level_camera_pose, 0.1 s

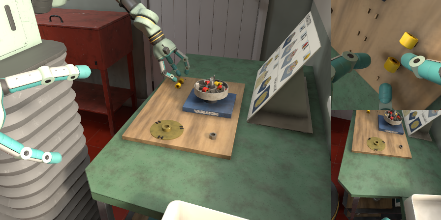R -183 207 362, 48 45 75, 78 18 -60, 142, tips 0 -82 147, 71 41 147, -71 41 147. L 43 449 998, 51 84 -18, -68 27 -68, 43, tips 0 30 146, 25 -15 146, -25 -15 146. Base. Camera 1323, -1 52 85, 100 3 0
R454552341548545575578518440142t500500500i500500500m500500500 L511612500551584482432527432043t500500500i500500500m500500500 B500500500

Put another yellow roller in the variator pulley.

R454552341548545576578518440142 L511612499551584482432527432042i499500500
